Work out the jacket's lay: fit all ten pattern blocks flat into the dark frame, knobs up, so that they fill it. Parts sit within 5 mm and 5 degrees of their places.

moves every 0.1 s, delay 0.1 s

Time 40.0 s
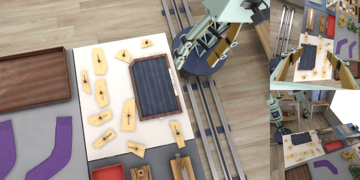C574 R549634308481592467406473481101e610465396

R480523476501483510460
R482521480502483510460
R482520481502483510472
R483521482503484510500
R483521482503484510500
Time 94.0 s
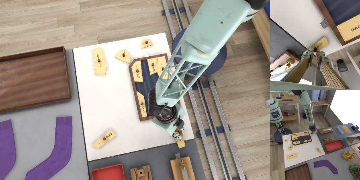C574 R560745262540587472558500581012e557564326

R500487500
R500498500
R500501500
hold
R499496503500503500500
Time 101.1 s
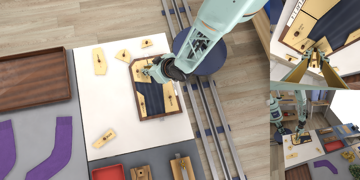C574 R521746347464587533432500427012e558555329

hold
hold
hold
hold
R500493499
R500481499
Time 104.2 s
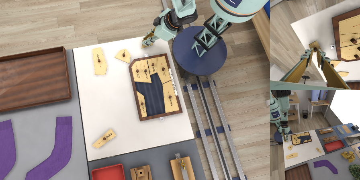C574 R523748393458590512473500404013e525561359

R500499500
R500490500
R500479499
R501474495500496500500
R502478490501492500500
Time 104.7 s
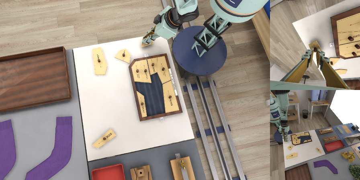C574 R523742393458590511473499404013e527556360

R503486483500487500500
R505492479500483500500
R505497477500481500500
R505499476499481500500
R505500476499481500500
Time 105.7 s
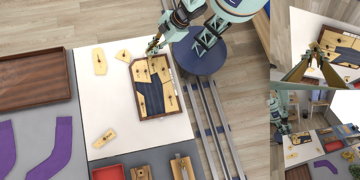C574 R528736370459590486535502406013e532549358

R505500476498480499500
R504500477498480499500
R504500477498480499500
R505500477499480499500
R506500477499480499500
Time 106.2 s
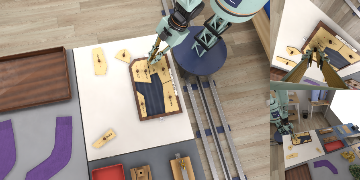C574 R530736358466590473565501424013e531548360

R505500476499481499500
R505500477499481499500
R505500477499480499500
R504500476498480499500
R505500477499481499500
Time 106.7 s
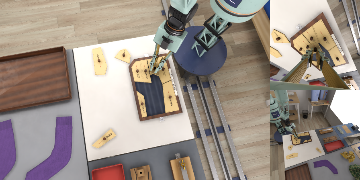C574 R533737345478590463587501451013e532545361

R504503480499483499500
R503506484499486499500
R501511489499491499500
R501514494499495499500
R501511498
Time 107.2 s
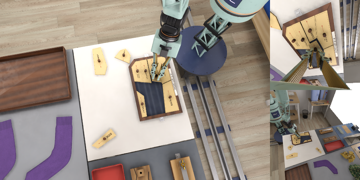C574 R534740337488590458596500473013e531546362

R500505500
hold
hold
R500504500
R500507500
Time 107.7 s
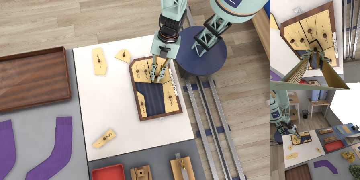C574 R534742336489590458597500474013e529549362

R500508500
R500507500
R501504502
R500503504
R500502503
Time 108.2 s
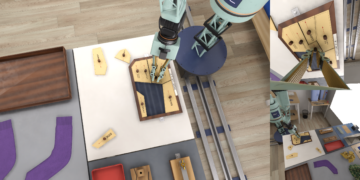C574 R534745337489590458597500474013e528553361

R500503502
hold
hold
hold
R500500500500500500500
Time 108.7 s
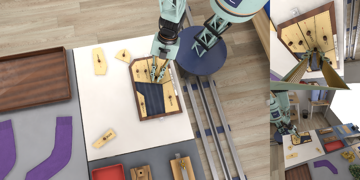C574 R535746337489590457597499474013e527554361

hold
hold
hold
R500500500
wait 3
R500500500500500500510
R500500500500500500508
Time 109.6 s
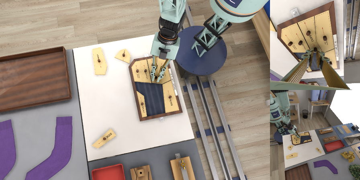C574 R535746337489590457597499474013e527554361

hold
hold
R500497500
R500485501
R497475503500499500509
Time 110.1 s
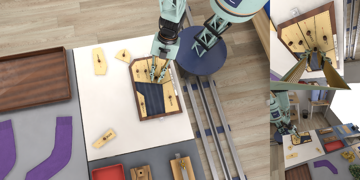C574 R535745337489590457597499474021e527554361

R489477509500495500500
R480487515500491500500
R470494522499487500500
R465496527499484500500
R463498529499484499500
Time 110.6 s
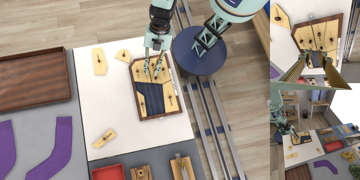C574 R525737344494589456599501488030e524544374

R465500527499485499500
R467500525499485500500
R469500523499486500500
R469500523499486500500
R470500523500486500500
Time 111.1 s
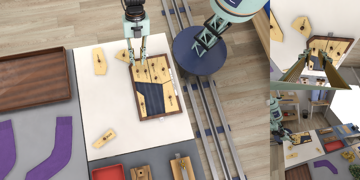C574 R508736358508588454599499516030e512544399

R470500523500487500500
R471502522500488500500
R473505521499488501500
R479510516500490501500
R486514511500494501500
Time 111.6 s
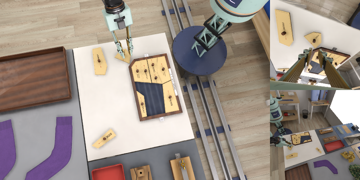C574 R493738370519588456592499539030e505548413

R492517505500497501500
R497518503
R499517501
R499513500
R500508500
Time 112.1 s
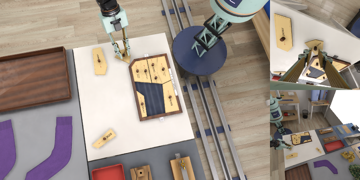C574 R490746373521588457590500543030e501557416

hold
hold
R500500500
R500501500500500500470
R500500500
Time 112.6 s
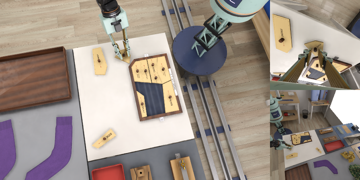C574 R490748373520588457591500542030e500559416

hold
hold
hold
hold
R500499500
R500490500
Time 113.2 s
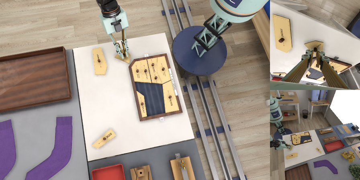C574 R490748373520588457591500542012e500559416

R500479500
R501474498501503500500
R503479494501508499500
R505486490500514499500
R507492489499517500500
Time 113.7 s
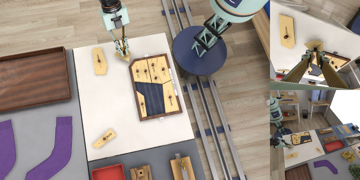C574 R490739372518588456593500537012e504550415

R507496489499519500500
R507499488500520500500
R507500488500520500500
R508500488500520500500
R507500488499519500500
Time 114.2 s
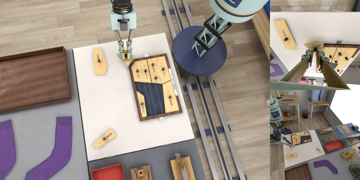C574 R494737365502588453600500503012e508545410

R507500488500519500500
R507500488500520500500
R507500488500520500500
R506500488500520500500
R506500489500520500500
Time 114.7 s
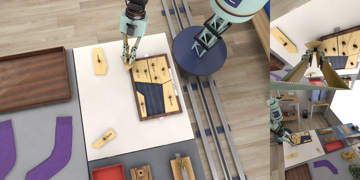C574 R498737359485588454595499468012e512544398

R507500489501520501500
R507500488501520501500
R508500488501520501500
R507500488501520500500
R507500488501520500500
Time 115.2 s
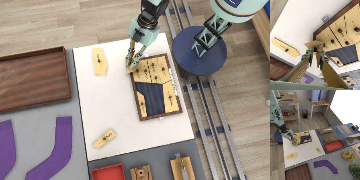C574 R501737353470588463577499436012e520544381

R507500487501520501500
R507500487501520501500
R507500487501520501500
R507500487501520501500
R508499487501520501500
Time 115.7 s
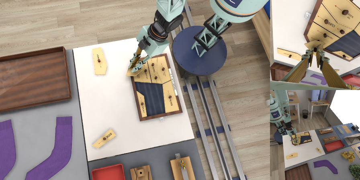C574 R505737347459588476550499413012e532545362

R508500487501521500500
R507500487501521500500
R507500487501520500500
R507499486501520501500
R507500487501520501500
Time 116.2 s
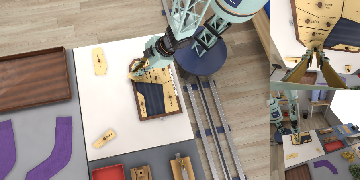C574 R508737341453588493515499401012e546544346

R507500487501520500500
R507500487500520500500
R507499487500520500500
R507500488500519501500
R507500489500519500500
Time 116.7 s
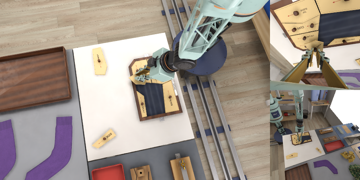C574 R512736334454588510479500402012e558544335

R507500489500519500500
R507500488500520500500
R507500488500520500500
R507500488500520500500
R507503490500517500500
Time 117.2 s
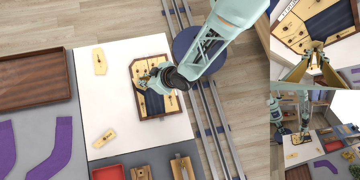C574 R515736328460588526446500416012e565547328

R506507492500514500500
R503512495500510500500
R501515497499506500500
R500512499
R500505500
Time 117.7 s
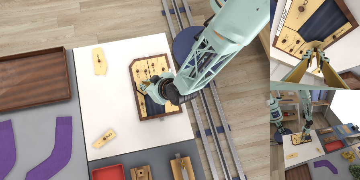C574 R518741324467588535428501431012e566554324

R501500500
hold
hold
R500502500
R501506499
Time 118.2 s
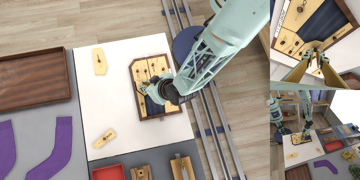C574 R518742324467588534428500431012e565555324

R501508499
R500507500
R498505502500499500500
R495504503
R495503503
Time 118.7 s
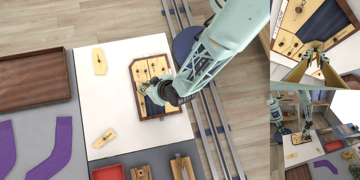C574 R518745324467588535428500431012e565558323

R497502501
hold
hold
R499501500500500500510
R499500500500500500508
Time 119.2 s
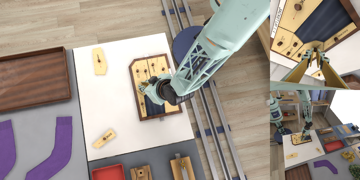C574 R517746324467588534428500430012e564559323

hold
R500500499
R501496499
R500485500
R497475502500500500509
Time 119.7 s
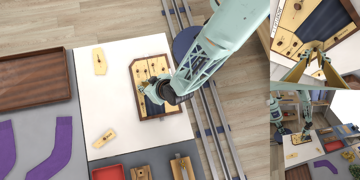C574 R516746324467588534428500431021e564558323

R487478508
R475486515
R464494522501501500500
R458496526
R455499527
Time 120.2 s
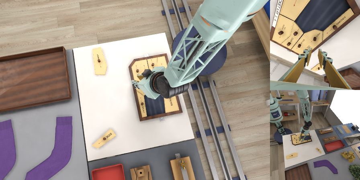C574 R507737330467588535428500431030e558551331

R455500528
R455500527
R455500527
R455500527501499502500
R456500527
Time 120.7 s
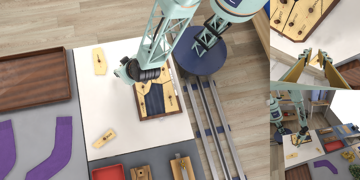C574 R484736345468588535427501431030e542552345

R455500526
R457501526500500502500
R461503523
R469506518
R478510512
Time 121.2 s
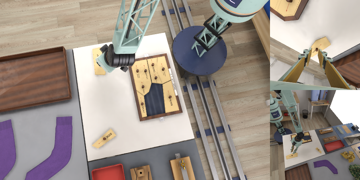C574 R462737359467588536427501431030e528556359

R487514507
R494518503
R497518501
R499516501
R499511500
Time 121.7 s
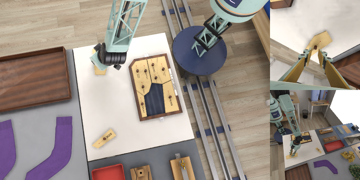C574 R455745363467587536428501431030e523563361

R500506500
hold
hold
hold
R500500500500500500470
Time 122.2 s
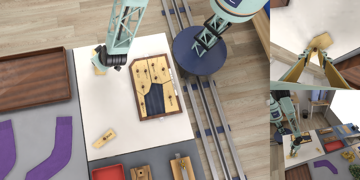C574 R455748364466587536428500431030e522566361

hold
hold
hold
hold
hold
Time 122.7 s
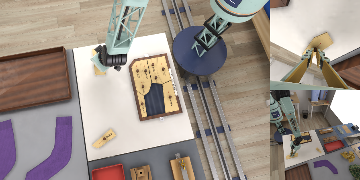C574 R455748364466587536428500431013e522566361

R500496500
R500485500
R501476499500498500500
R506474496500493500500
R511481494501487500500
R515488490501483500500
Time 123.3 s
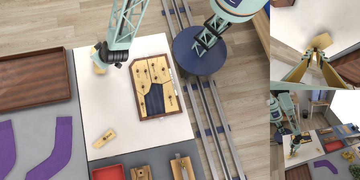C574 R456740363464587534431500428013e525558362

R518494489501481500500
R520498488500481499500
R520499488500481499500
R519500488500481499500
R519500488500480499500
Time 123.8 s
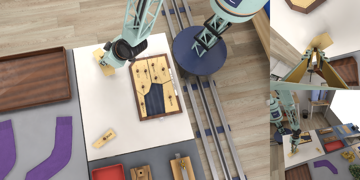C574 R465736357454586521459500409013e530550360

R519500488499480499500
R519500488499480499500
R519501488500480499500
R520501488500480499500
R520500488499481499500
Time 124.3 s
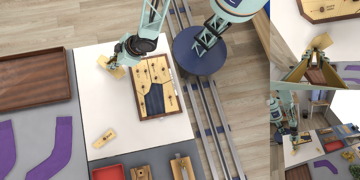C574 R475736350450587503494501400013e532547359

R519500488499481499500
R518500488499480499500
R518500488499479499500
R518500488499480499500
R518500488499480499500
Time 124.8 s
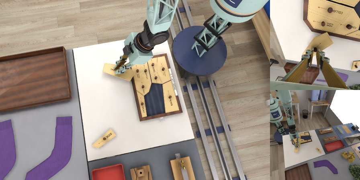C574 R485736344452587486530501405013e532545361

R518500488499480499500
R518499488499479499500
R518500488499479499500
R518500489499480499500
R517500489499480499500
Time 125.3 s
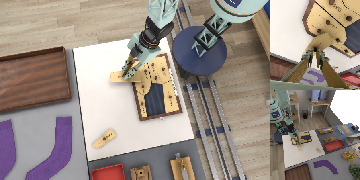C574 R496737336462587469564501423013e530545364

R517499488499480499500
R517500488499479499500
R518500488499479499500
R517500488499480499500
R517500488499480499500
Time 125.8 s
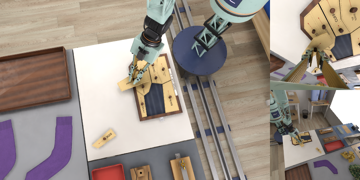C574 R505737331474587458585501448013e528545366

R517499488499480499500
R517499488499480499500
R517500488499479499500
R517500488499479499500
R517500487499480499500
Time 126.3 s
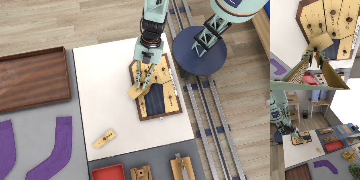C574 R515737324490587452598501482013e527545368

R518499487500480500500
R518500487500480500500
R517500487499480499500
R517500488499480499500
R518499488499480499500
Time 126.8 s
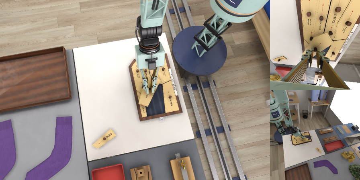C574 R526737317510587452598500522013e529546365

R519499488500481500500
R518501488500481500500
R515505489500481500500
R511510493500482499500
R507514496499487499500
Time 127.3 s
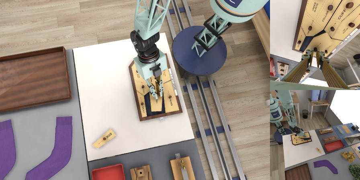C574 R534737311525587458586500551013e531547360

R504514498499492500500
R501508499
hold
R500500500
hold
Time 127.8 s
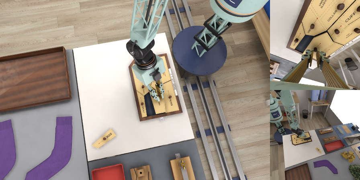C574 R536742310531587461578500562013e530553358

hold
R500503500
R500506500
R500508499
R500506500
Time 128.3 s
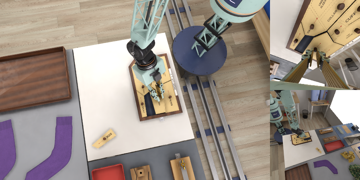C574 R536744310531587461578500562013e530555357

R502504501
R503503501
R502503501
hold
R500501500
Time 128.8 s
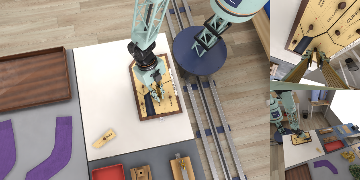C574 R537746310530587461578500562013e529557357

hold
hold
R500500500500500500510
R500500500500500500508
hold
hold
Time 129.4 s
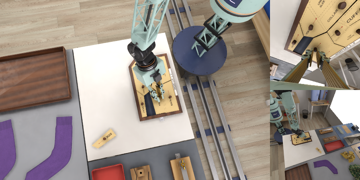C574 R537746310531587461578500562018e529557357

R500496500
R500485500
R497475498500500500509
R487477490500501499500
R476486481500502499500
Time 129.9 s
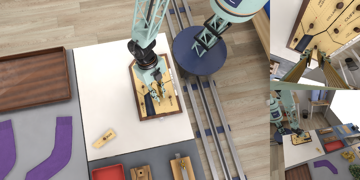C574 R536741310530587461579501562021e531552358

R465494472500503499500
R459496467499503499500
R457498465498504500500
R456501465498504500500
R457500465498505501500
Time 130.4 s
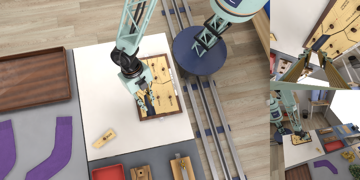C574 R518737296531586460581498558030e529555358

R456500465498505501500
R456500464497505501500
R456500464497505501500
R456501465497505501500
R456500464497505501500
